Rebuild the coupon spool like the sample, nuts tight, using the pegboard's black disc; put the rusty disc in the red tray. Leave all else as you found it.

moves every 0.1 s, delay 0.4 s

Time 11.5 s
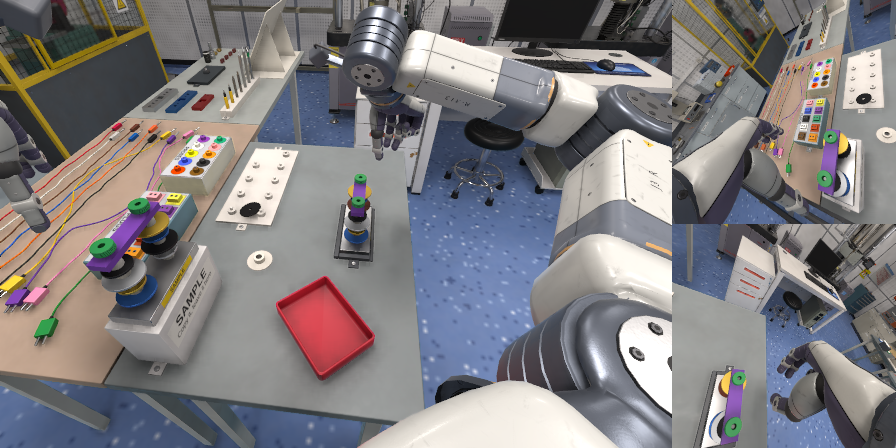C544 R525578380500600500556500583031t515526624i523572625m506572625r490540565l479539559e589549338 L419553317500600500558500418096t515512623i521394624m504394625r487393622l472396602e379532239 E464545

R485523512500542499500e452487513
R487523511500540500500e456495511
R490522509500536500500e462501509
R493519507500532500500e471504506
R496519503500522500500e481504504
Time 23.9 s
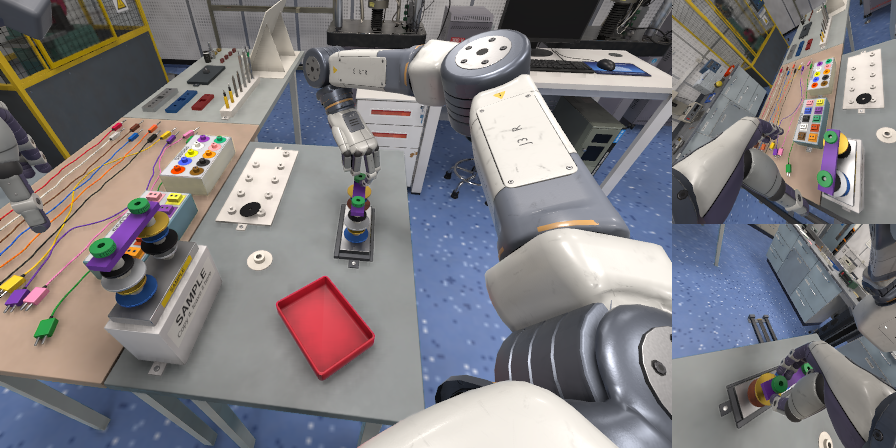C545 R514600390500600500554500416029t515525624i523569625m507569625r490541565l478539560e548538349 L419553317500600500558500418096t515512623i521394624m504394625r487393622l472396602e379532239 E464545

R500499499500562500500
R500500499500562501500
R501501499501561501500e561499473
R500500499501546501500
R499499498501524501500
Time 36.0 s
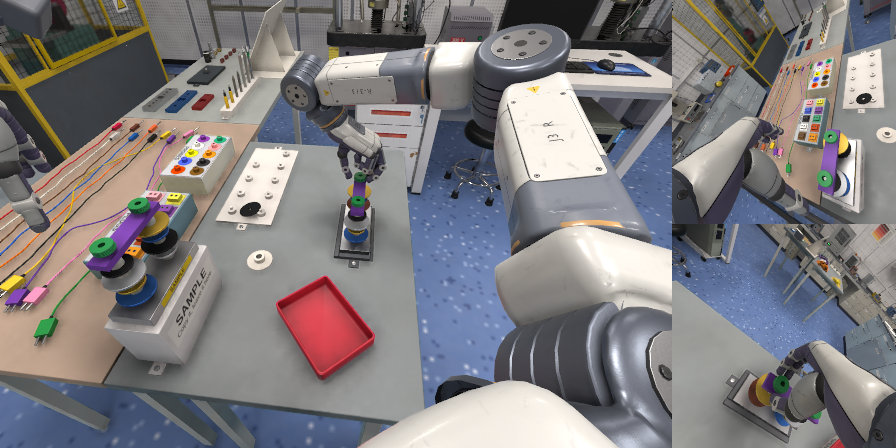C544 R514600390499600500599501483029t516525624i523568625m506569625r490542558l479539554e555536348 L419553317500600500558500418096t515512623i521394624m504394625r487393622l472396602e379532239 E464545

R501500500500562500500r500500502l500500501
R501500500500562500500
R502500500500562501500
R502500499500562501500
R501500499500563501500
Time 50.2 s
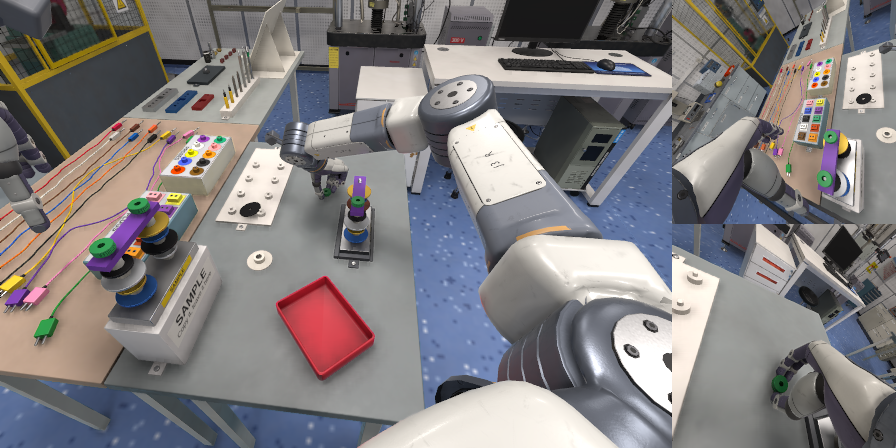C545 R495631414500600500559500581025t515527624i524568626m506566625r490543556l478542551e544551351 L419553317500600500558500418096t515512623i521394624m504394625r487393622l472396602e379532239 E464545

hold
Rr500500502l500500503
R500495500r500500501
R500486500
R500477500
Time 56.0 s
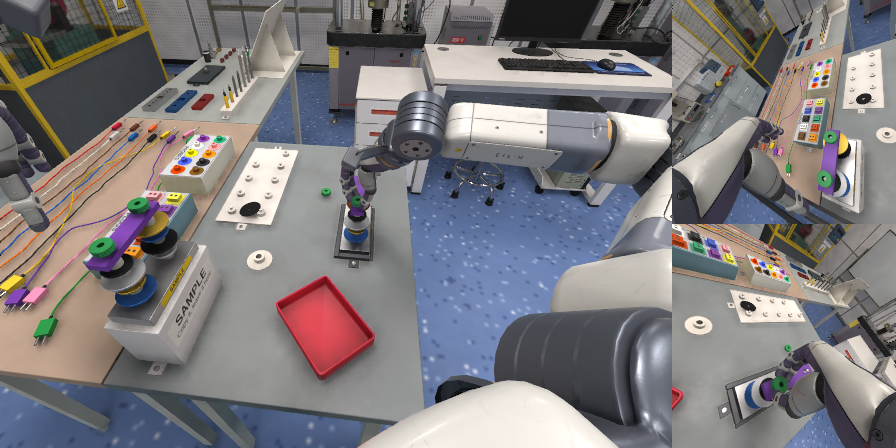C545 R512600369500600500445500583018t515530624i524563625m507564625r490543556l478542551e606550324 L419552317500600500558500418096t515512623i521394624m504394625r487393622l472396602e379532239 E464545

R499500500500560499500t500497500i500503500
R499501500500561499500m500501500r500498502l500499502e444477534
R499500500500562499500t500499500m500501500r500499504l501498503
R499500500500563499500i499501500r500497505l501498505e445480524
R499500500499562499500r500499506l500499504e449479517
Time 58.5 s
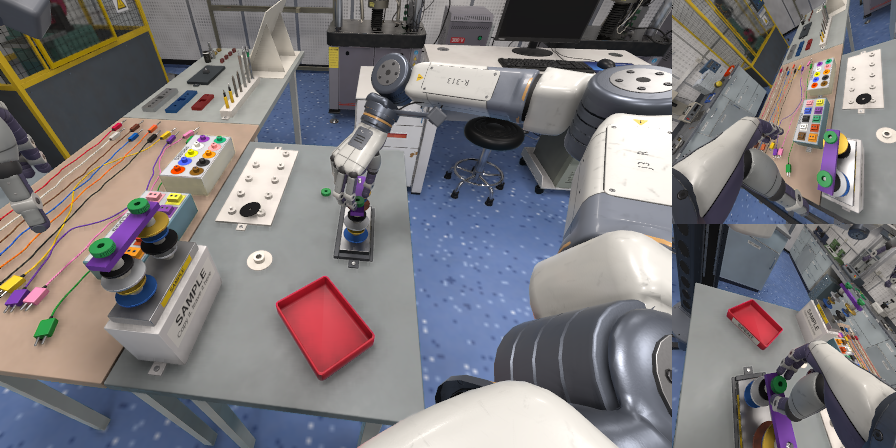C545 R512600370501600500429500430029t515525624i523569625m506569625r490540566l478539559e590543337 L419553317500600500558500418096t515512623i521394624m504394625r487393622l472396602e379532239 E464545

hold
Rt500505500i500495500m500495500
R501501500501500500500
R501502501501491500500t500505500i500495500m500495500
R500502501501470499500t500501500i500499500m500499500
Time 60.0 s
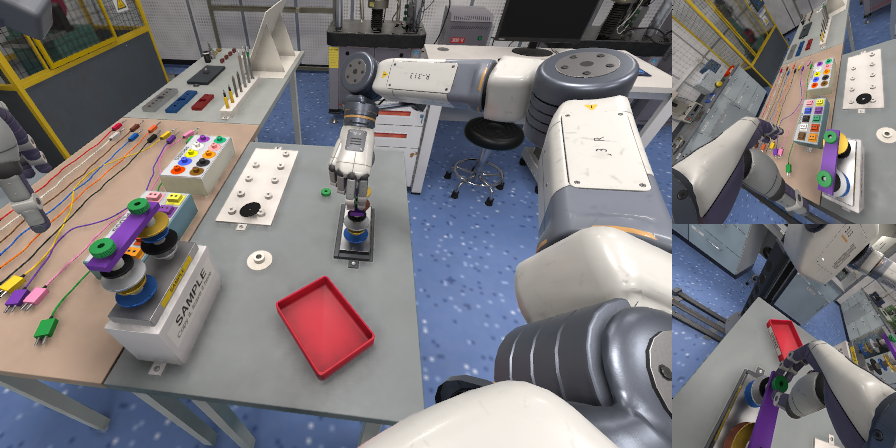C545 R512600370499600501489501401018t516531624i524564625m505564625r491540562l479540556e572540345 L419553317500600500558500418096t515512623i521394624m504394625r487393622l472396602e379532239 E464545

R500501500500438500500
R500500500501438500500
R500500500500438500500r500501499l500501499e512491495
R500500500500437500500
R500500500500437500500
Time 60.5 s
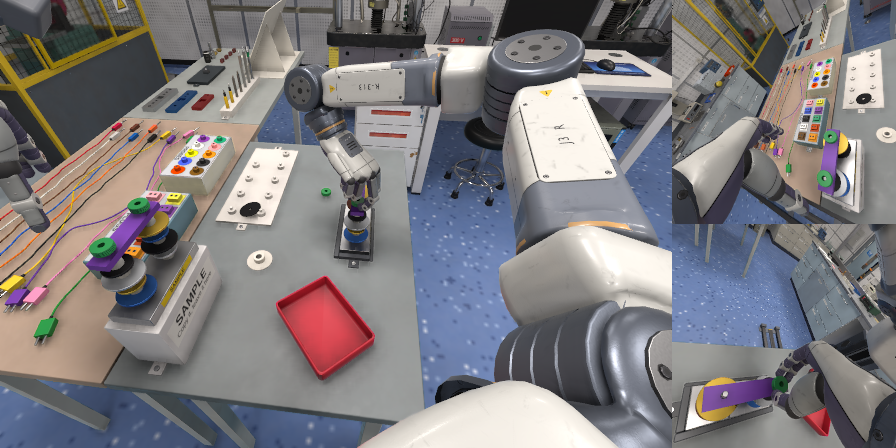C545 R512600370499600500581500441018t516531624i523564625m506564625r490540558l479541553e560536347 L419553317500600500558500418096t515512623i521394624m504394625r487393622l472396602e379532239 E464545

R500501500500437500500i499491497r500501499
R501501500500437500500
R501500500500438500500
R501500500500437500500
R500501500500438501500e560535471
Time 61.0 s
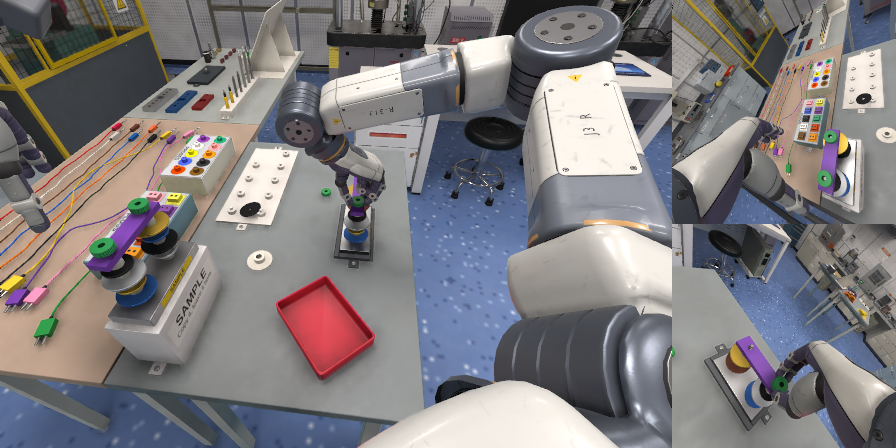C544 R512600370500600499592501540018t515531624i523563625m506564625r490542557l478541552e566531345 L419553317500600500558500418096t515512623i521394624m504394625r487393622l472396602e379532239 E464545

R501500500500438501500
R501500500501441501500
R501500501501447500500
R501500501501466500500
hold
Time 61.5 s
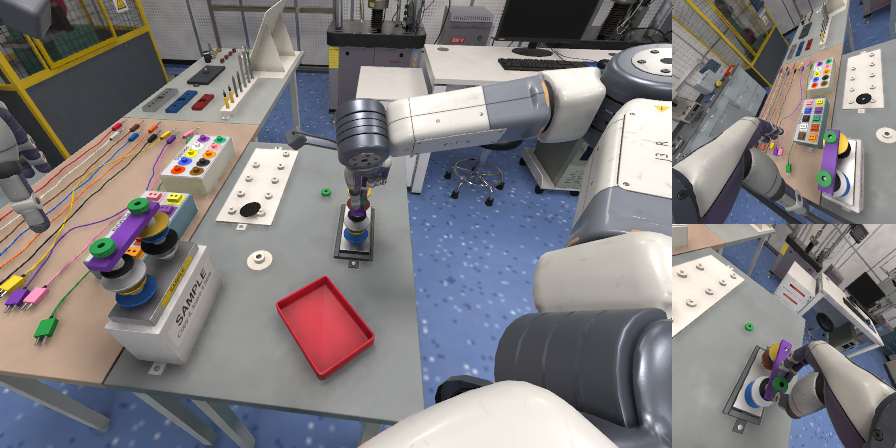C544 R512600369500600499523501597017t515531624i523563625m506564625r490542556l478541551e591539335 L419553317500600500558500418096t515512623i521394624m504394625r487393622l472396602e379532239 E464545

R500500501500497501500
hold
hold
hold
R500500501500503500500t500509498i499496499m500495498
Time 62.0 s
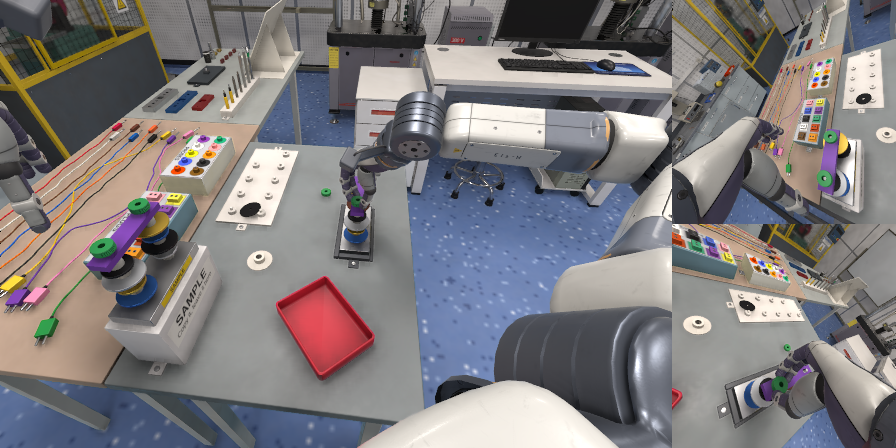C544 R512600369501600500445500584018t515531624i524563625m506564625r490542556l478541551e606550324 L419553317500600500558500418096t515512623i521394624m504394625r487393622l472396602e379533239 E464545

R500499501500509500500t499500500i500499500m500499500
R500499500499525499500t500498500i500502500m500502500
R500500500499543499500t500497500i500504500m500504500
R499500500500555500500t500497500i500504500m500504500
R499500500500560500500m500503500
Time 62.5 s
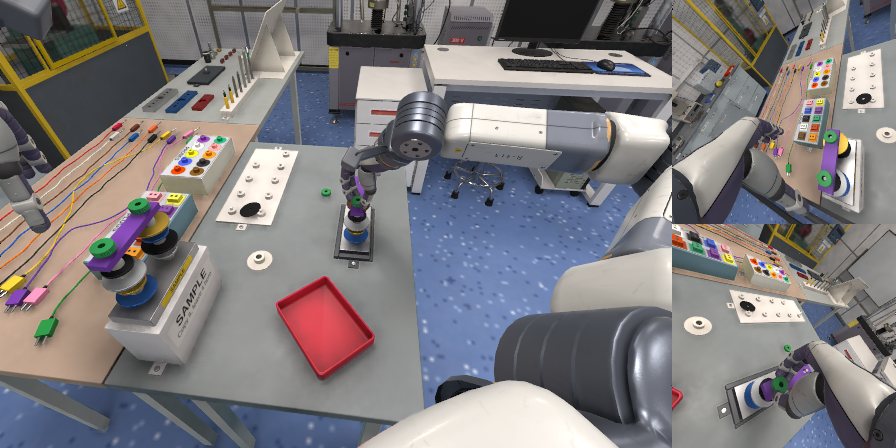C544 R512600370500600500446500584018t515530624i524563625m506564625r490542556l478541551e606550324 L419553317500600500558500418096t515512623i521394624m504394625r487393622l472396602e379532239 E464545

R499500500500561500500m500502500r500499502l500499501e445475532
R499500500500562499500t500499500i500501500r500500504
R499500501500563499500t500499500r500499503l501498505
R499500500499562499500r500499506l500500504e448485518
R500500500499562499500t500499500l500499503e454482512
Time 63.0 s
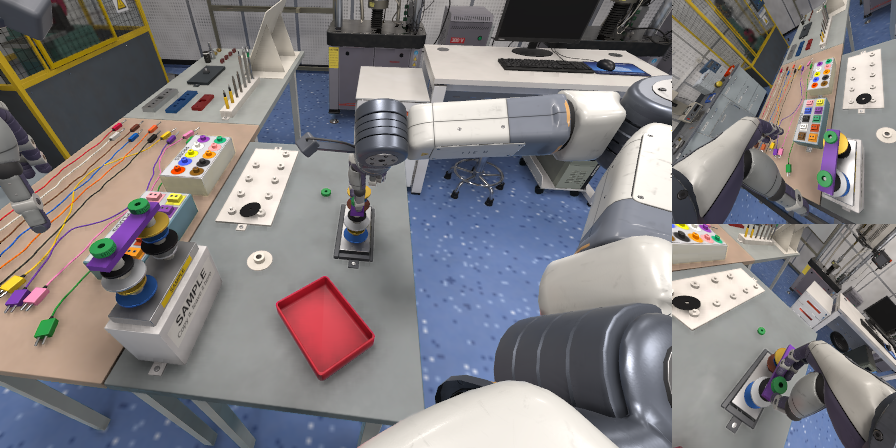C544 R512600370499600499511501599027t515526624i524568625m506568626r490542556l478541551e593543334 L419553317500600500558500418096t515512623i521394624m504394625r487393622l472396602e379532239 E464545

R500499500500562499500r500499505l500500502e460480507
R500500500500563500500r500500502e469489505
R500500501500563500500r500500502l500500502
R500500501500561500500
R501500501500561500500l500500502e497508503
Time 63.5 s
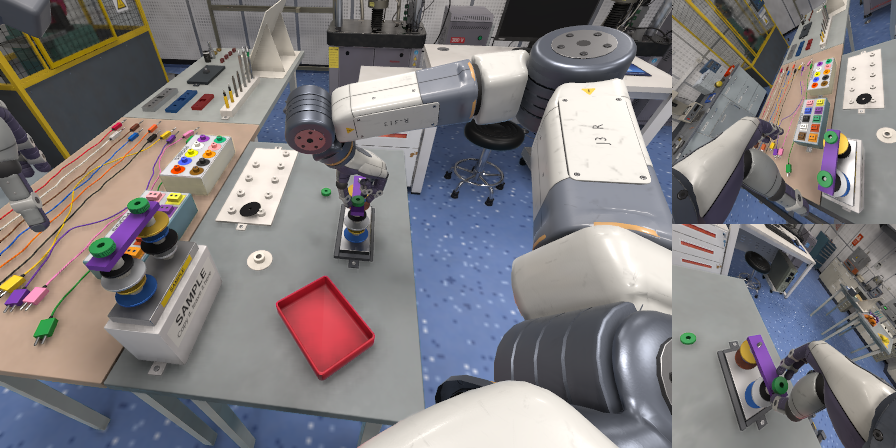C545 R512600370499600500591501542029t515525624i524569625m506569625r490541563l478540556e568534345 L419553317500600500558500418096t515512623i521394624m504394625r487393622l472396602e379532239 E464545

R500500501500561500500
R501500500500562500500l501500501
R501500500500562500500
R501500500500562501500
R501500500500562501500
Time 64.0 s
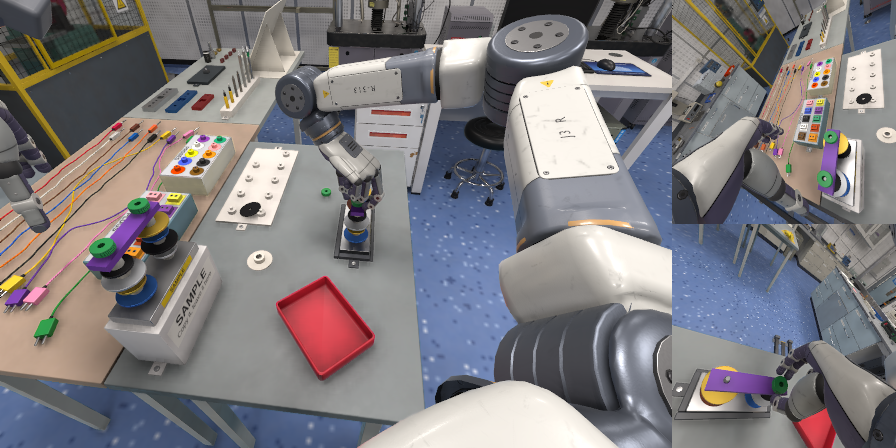C545 R512600370500600500588500452029t515525624i524569625m506569625r490540566l478539558e559534347 L419553317500600500558500418096t515512623i521394624m504394625r487393622l472396602e379532239 E464545

R502500499500562501500
R501500499500562500500
R501500499500562500500
R501501499500562501500
R501501499501561501500
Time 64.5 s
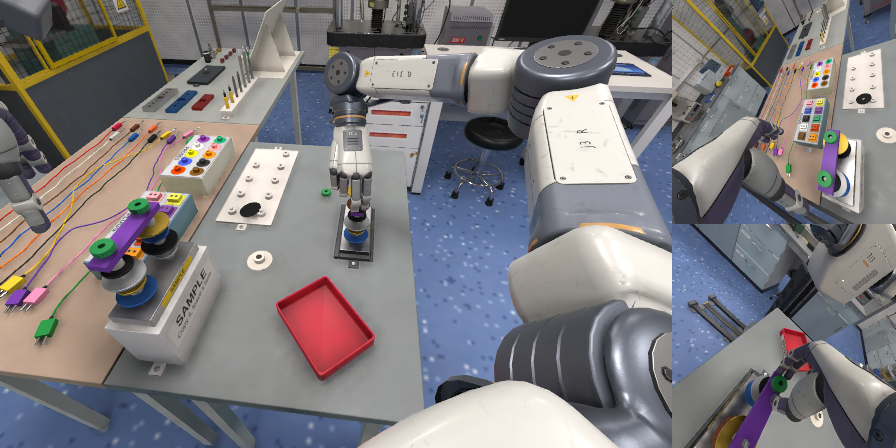C545 R512600370500600501493501400029t515525624i524569625m506569625r490540566l479540560e570538345 L419553317500600500558500418096t515512623i521394624m504394625r487393622l472396602e379533239 E464545

R500500499501543501500
R499499499501521501500
hold
hold
hold
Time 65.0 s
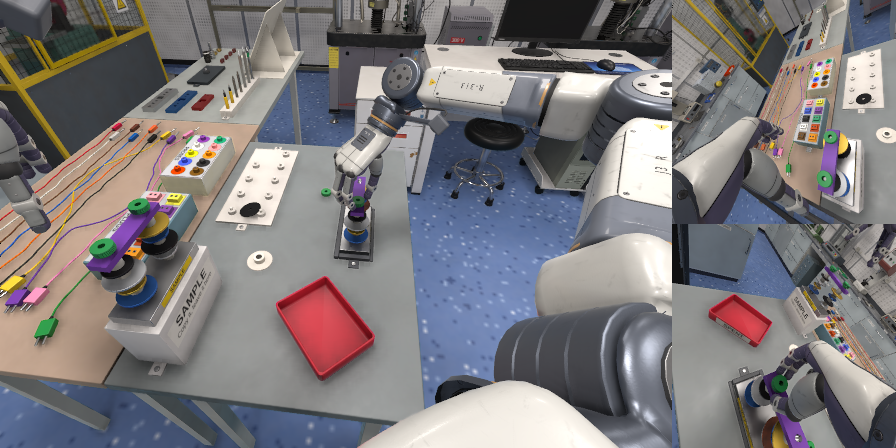C545 R513600370501600500411501454029t515525624i524569625m506569625r490540566l479540560e594544334 L419553317500600500558500418096t515512623i521394624m504394625r487393622l472396602e379533239 E464545

R501501499t500505500i500495500m501495500
R501502499500496500500
R500502500500477500500i500495500m500495500
R499502501500455499500i500499500m500499500
R499502501500442499500t501504499i499497499m500496499r500500499
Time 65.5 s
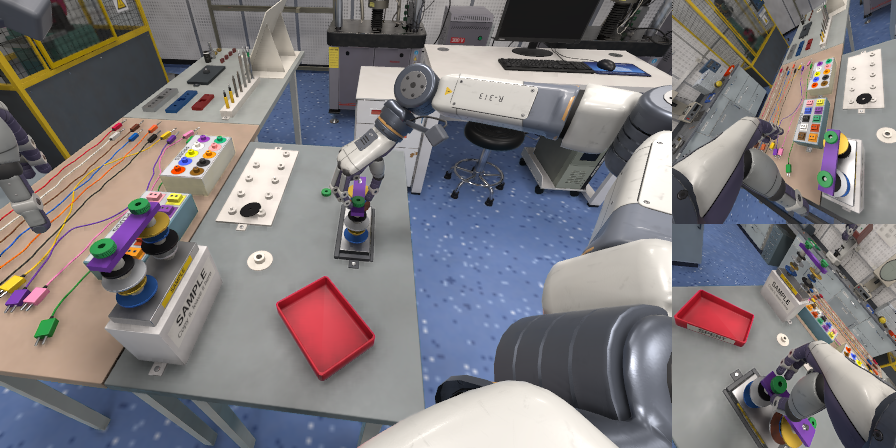C545 R513600370500600500404500471029t515525624i524569625m506569625r490540566l479540560e599546330 L419553317500600500558500418096t515512623i521394624m504394625r487393622l472396602e379533239 E464545

R499501501500438500500t501512496i499494498m500493497r500500497l500500498
R500500501500437500500t501519494i498490497m499491496e449492524
R500500500500436500500r500500497l501500497
R499500500500437499500i499490497m500491496r500500497e452490516
R499500500500437499500l501500498
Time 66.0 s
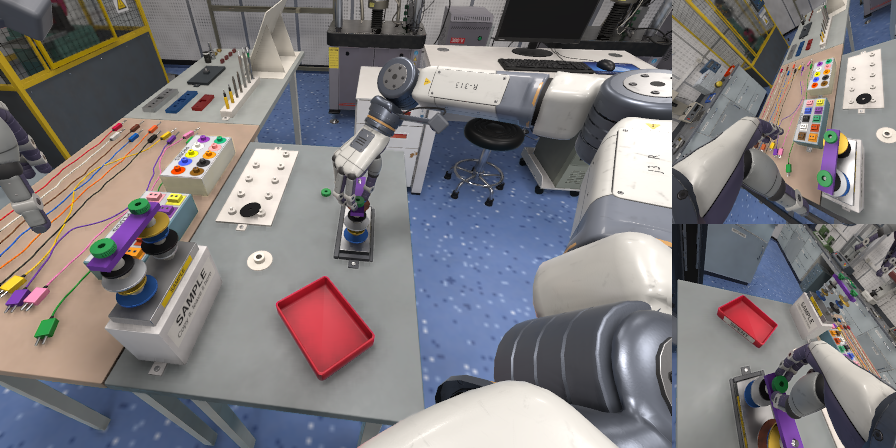C544 R513601370501600501428501430021t515529624i524565626m506565626r490540566l479540560e588543338 L419553317500600500558500418096t515512623i521394624m504394625r487393622l472396602e379532239 E464545

R499500500500437499500m500491497r499500497l500500498
R499500500500437499500l500500498e475491504
R500500500500437499500r500500497l500500498e482482500
R500500500501437500500
R500500500501438500500t500517494r500501498l500501498e501485496
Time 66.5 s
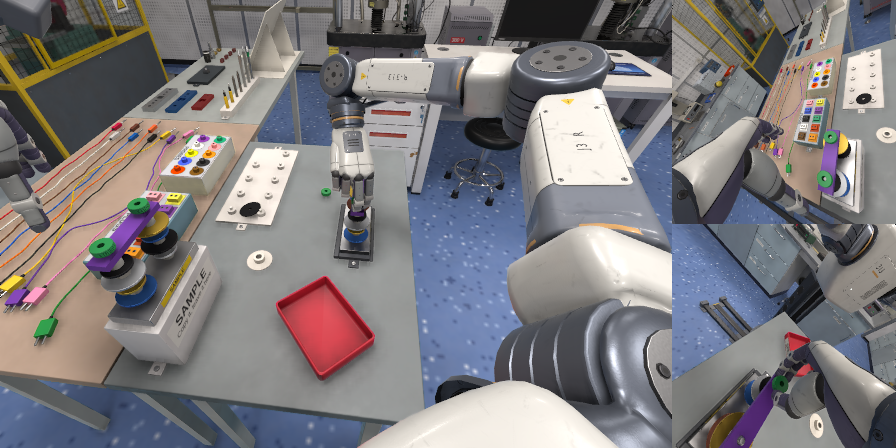C545 R512601370499600500514501401018t516531624i524564625m506564625r491540562l479540556e566539346 L419553317500600500558500418096t515512623i521394624m504394625r487393622l472396602e379532239 E464545

R500500500500437500500
R500500500500438500500
R500500500500437500500r500501499l500501499
R500500500500438500500
R500500500500438500500
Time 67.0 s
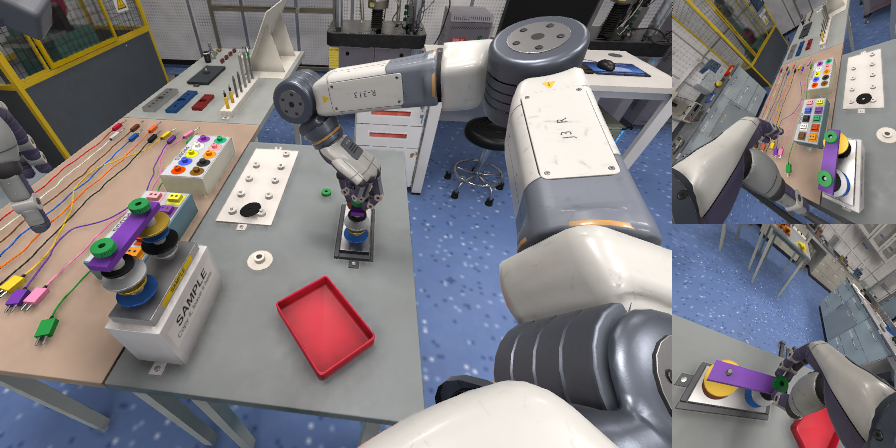C544 R512601370499600500596501472018t515531624i524563625m506564625r490540558l479540553e560533347 L419553317500600500558500418096t515512623i521394624m504394625r487393622l472396602e379532239 E464545

R501500500500437500500r499501499
R501500500500438500500
R501500500501437500500
R501500500501437500500e559537467
R501500500500440500500
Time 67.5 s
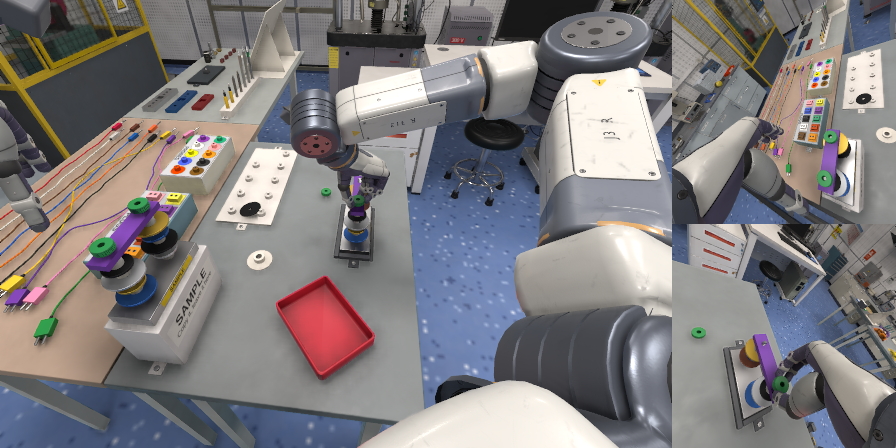C544 R512600370500600499572501569018t514531624i524563625m506564625r490541557l478541552e573532343 L419552317500600500558500418096t515512623i521394624m504394625r487393622l472396602e379532239 E464545

R501500501500445500500
R501500501500460501500
R501500501501479502500
R500500501500494501500
Ri498493498r500501499l500500499
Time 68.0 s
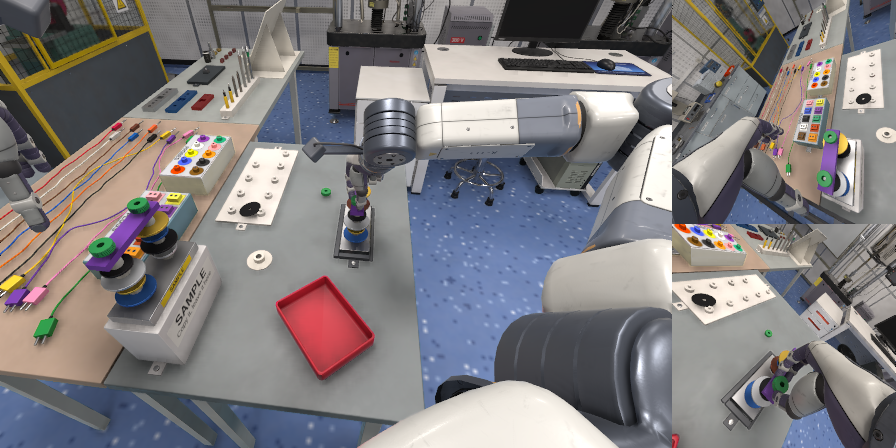C545 R512600369501600499478501598018t514531624i524563625m506564625r490542556l478542551e599545329 L419552317500600500558500418096t515512623i521394624m504394625r487393622l472396602e379532239 E464545

Rt501512497i499495499m500494498
R500499501500502500500t501508498i499497499m500496499r500501500
R500499501500504500500t500502500i500499500m500499500r500500501l500500501
R500499500499512500500t500499500i500501500m500501500r500499501
R500499500499529500500t500497500i500503500m500504500r500499500
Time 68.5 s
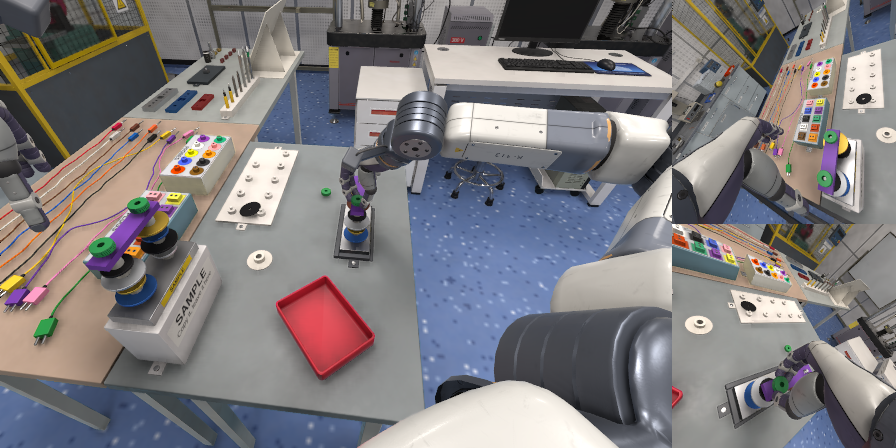C544 R512600369500600501444500583018t514530624i524563625m506564625r490542556l478542551e606550324 L419552317500600500558500418096t515512623i521394624m504394625r487393622l472396602e379532239 E464545

R500500500500545500500t500497499i500504499
R499500500500556500500i500503500
R499500500500560500500t500499500
R499500500500562499500t500499500i500501500m500501499r500499503l501498502e443474533
R499500500500562499500t501499501i500501500m500501500r500499504l501499502
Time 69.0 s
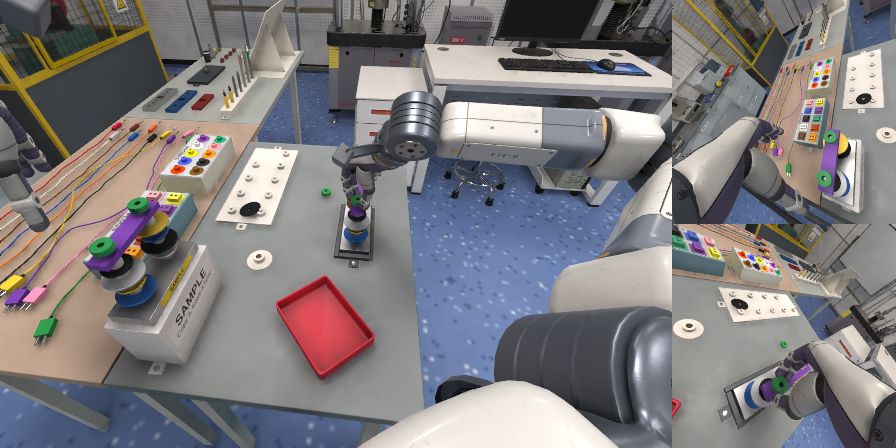C545 R512600369500600500454500589021t514528624i524564625m506565626r490542557l478542552e604548326 L419552317500600500558500418096t515512623i521394624m504394625r487393622l472396602e379532239 E464545

R499500501500563499500m500501500r500497505l501498505e444482523
R499501500499563499500r500499506e449483517
R500500500499562499500l500500503e456483511
R500500500499562499500r500501503l500500503e462485507
R500500501499562500500t500499500r500500502e471492505
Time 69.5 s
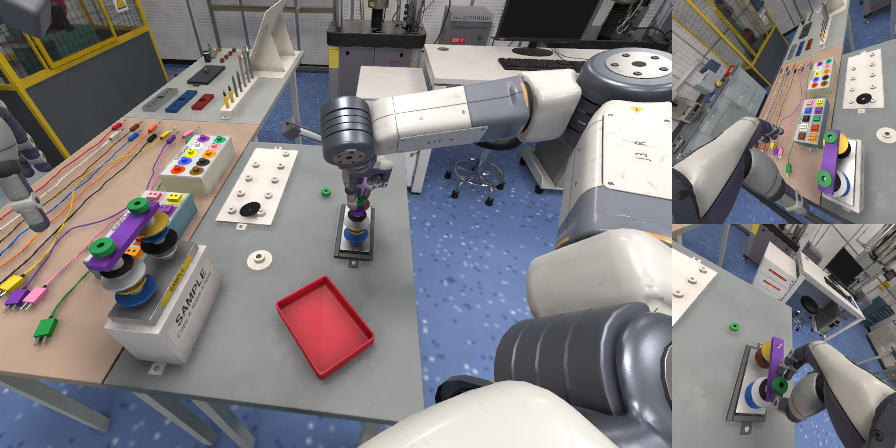C545 R512600370499600500553501585028t514525624i524568625m506569625r490541559l478540553e581538341 L419552317500600500558500418096t515512623i521394624m504394625r487393622l472396602e379532239 E464545

R500499501500562500500r500500502
R501500501500562500500l501500501
R501501500500562500500
R501500501500562500500e508508500
R501500500500561500500
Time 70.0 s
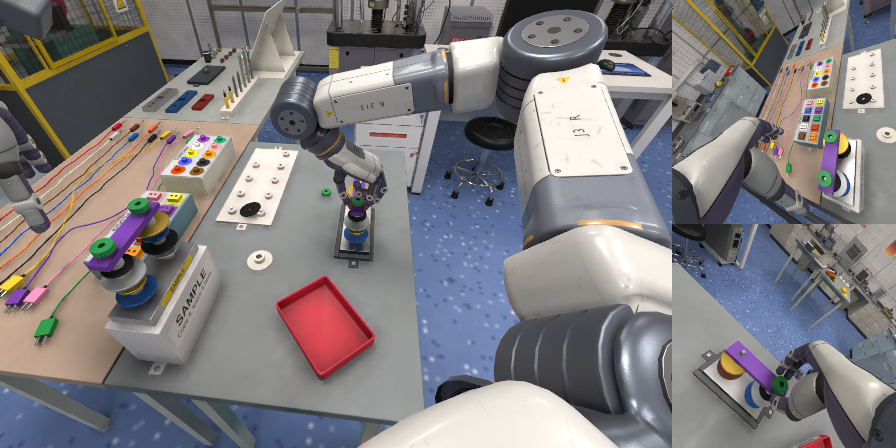C544 R512600370499600500600501497029t515525624i524568625m506569625r490540565l478539559e561532346 L419553317500600500558500418096t515512623i521394624m504394625r487393622l472396602e379532239 E464545

R501500500500561500500
R501500500500562501500
R501500500500562501500
R501500500500562501500
R501500499500561500500
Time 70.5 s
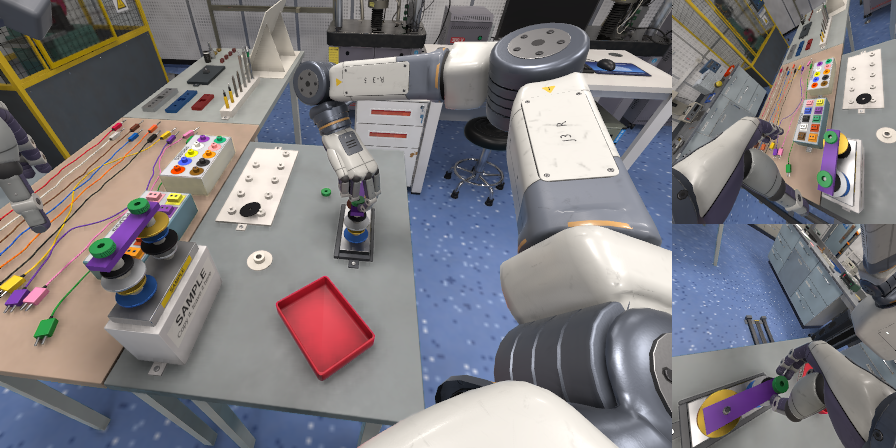C545 R512600370500600501549501413030t515524624i524568625m506569625r490540566l479539560e562535347 L419553317500600500558500418096t515512623i521394624m504394625r487393622l472396602e379532239 E464545

R501499499500561500500
R501500498500561500500
R500501498501558501500
R500501499501539502500
R499500499501517502500
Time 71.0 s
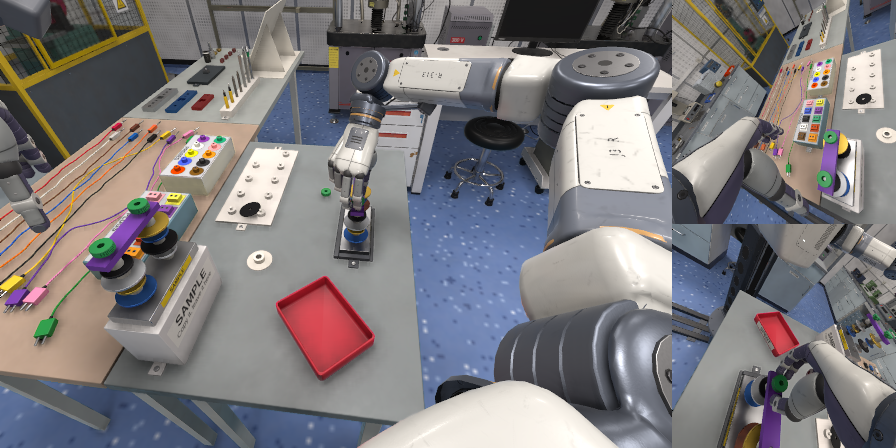C545 R512600370501600500450501413030t515524624i524569625m506569625r490540566l479539560e581540341 L419553317500600500558500418096t515512623i521394624m504394625r487393622l472396602e379532239 E464545

hold
R499500500
hold
Rt500505500i500496500m500495500
R501501500500500499500
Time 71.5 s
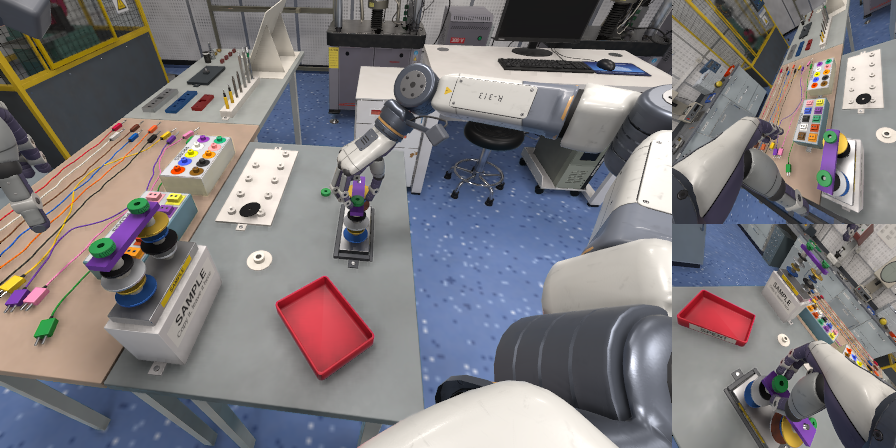C544 R512600370500600500404500471030t515524624i524569625m506569625r490540566l479539560e598546331 L419553317500600500558500418096t515512623i521394624m504394625r487393622l472396602e379532239 E464545

R500501500500487499500t500505500i499495500m500495500
R500501501500465499500i499500500m500499500
R500501501500447500500t500504499i499498499m500498499r500500499
R499501501500439500500t501511496i499494498m500494497r500500497l500500498
R499501500500437500500t502518494i499490497m500491496
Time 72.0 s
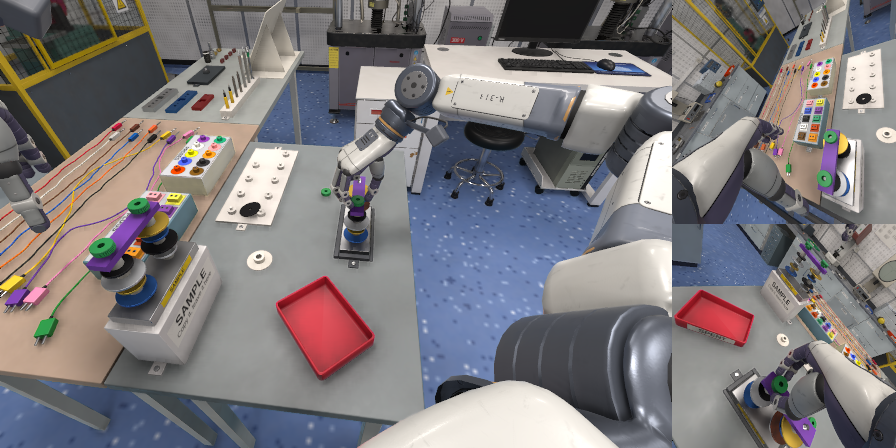C544 R513600370500600500404500471023t515527624i524566625m506566625r490540566l479539560e598546330 L419553317500600500558500418096t515512623i521394624m504394625r487393622l472396602e379532239 E464545

R499500500500437500500r500500497l501500497e448491523
R500500500500437499500i499490498m500491497r500500497
R500500500500437499500t501516495r500500497l501501498
R500500500500437499500r500500497l500500498
R500500500500437500500m500492497r500500497l500500498e472490505
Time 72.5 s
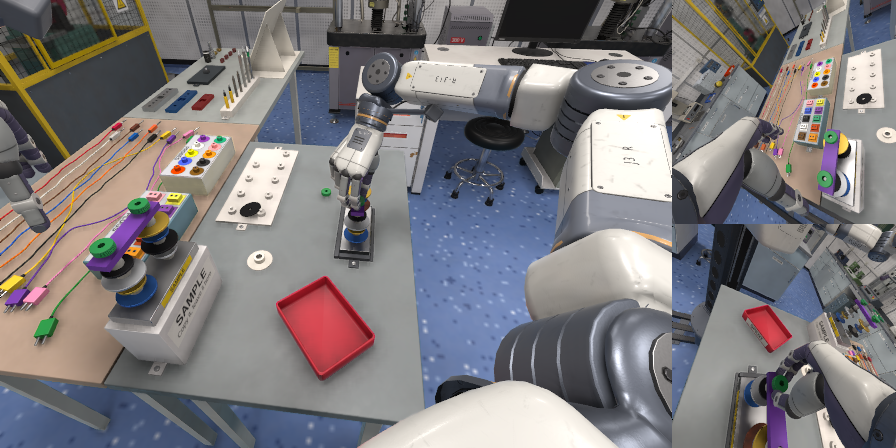C545 R512600370500600501453501412018t516531623i524565625m506564625r490540564l479539558e581542341 L419553317500600500558500418096t515512623i521394624m504394625r487393622l472396602e379532239 E464545

R500500500500438500500e478481501
R500500500500438500500r500501497l500501498
R500500501500438500500e497485497
R500500501500437500500
R500500501500437500500r500501499l500501498
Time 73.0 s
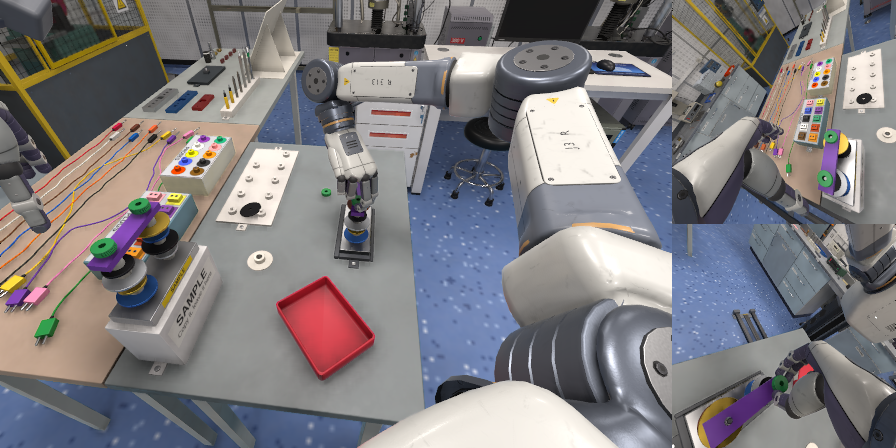C544 R512600370499600500553501415017t515531624i524564625m506564625r490540560l479540555e562539348 L419553317500600500558500418096t515512623i521394624m504394625r487393622l472396602e379532239 E464545

R500500500500438500500e523493493
R500500501500438500500
R500500501500438500500t503517494i498492497r499501499
R500500501500438500500
R500500500500437501500
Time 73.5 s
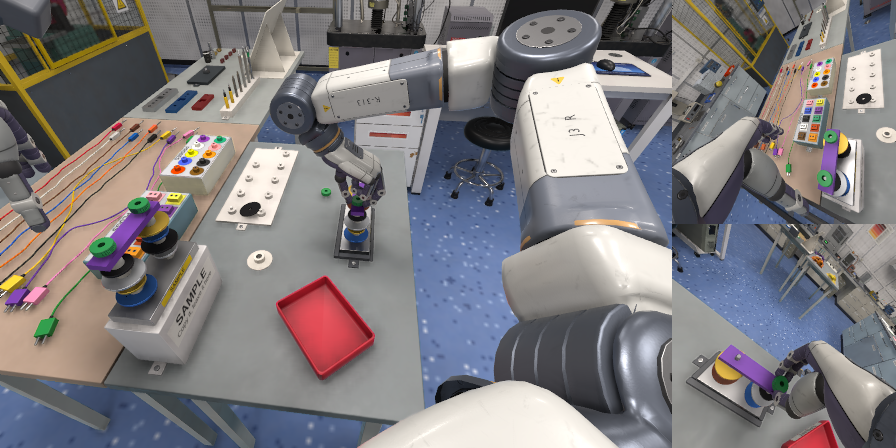C544 R512600370499600500600501504017t514531624i524564625m506564625r490541557l478541552e562532346 L419553317500600500558500418096t515512623i521394624m504394625r487393622l472396602e379532240 E464545

R501500500500437501500
R501500500501437501500
R500500500501439500500
R500500500501442500500
R500500501501450500500
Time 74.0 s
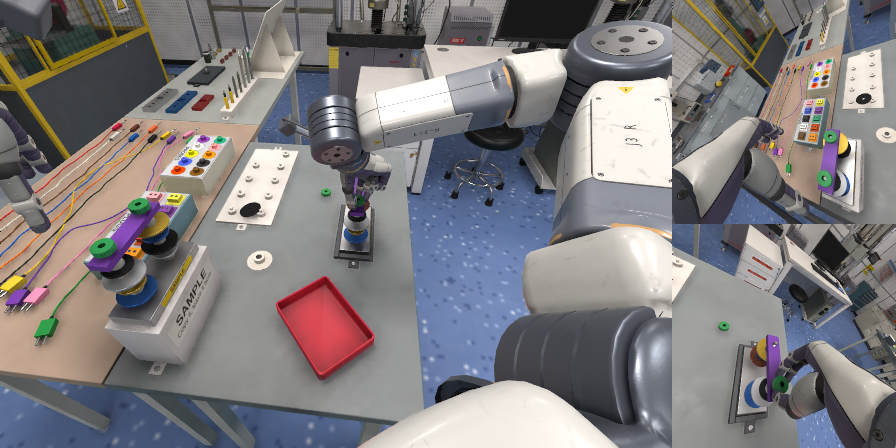C544 R512600370500600499548501588018t514531624i524564625m506563625r490542556l478541551e581534340 L419553317500600500558500418096t515512623i521394624m504394625r487393622l472396602e379533239 E464545

R500499501501469501500
hold
hold
hold
R499499500500503500500t502516495i499492498m500494498r500501500
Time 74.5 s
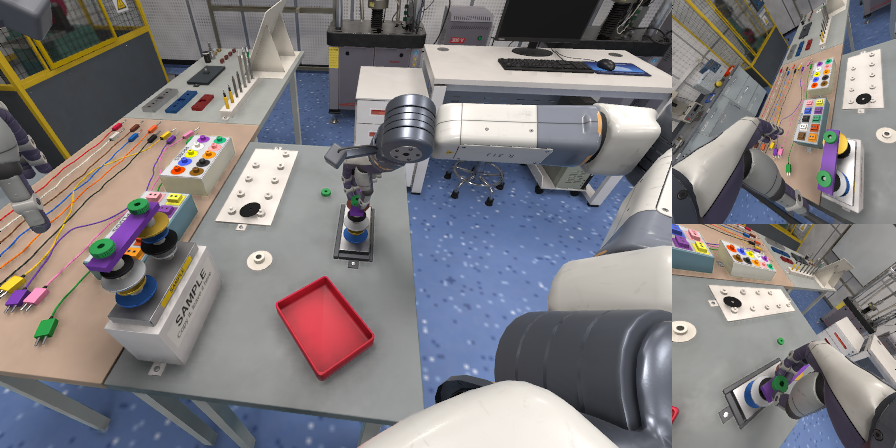C545 R512600369500600499454501589018t516531624i524564625m506563625r490542556l478541551e604548325 L419553317500600500558500418096t515512623i521394624m504394625r487393622l472396602e379533239 E464545

R499499500500509500500t501507498i499496499m500497499
R499499500499526499500t500499500i500501500m500501500r500499500
R499499500499543499500t500497500i500503500m500502500r500499500e474490524
R499500500500555499500t500497500i500504500m500504500
R499500500500560500500e453481534
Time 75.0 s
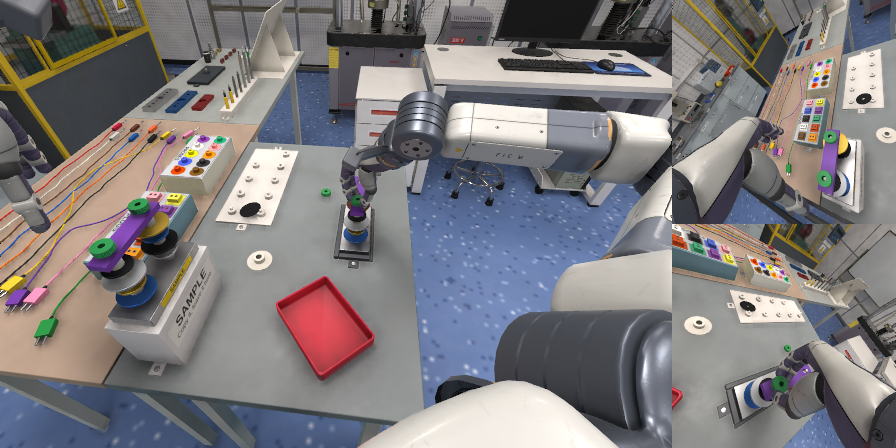C545 R513600370500600500445500583018t516531624i524564625m506563625r490542556l478541551e606550324 L419553317500600500558500418096t515512623i521394624m504394625r487393622l472396602e379533239 E464545

R499500501500562500500i500501500e444473533
R500500500500563499500i500499500
R500500500500562498500t500498500i500499500m500501500r500500503l500500502e444483524
R500500500500563498500i500501500r500499504l500499503e448483518
R500500500499563499500m500501500l501498506e453481512
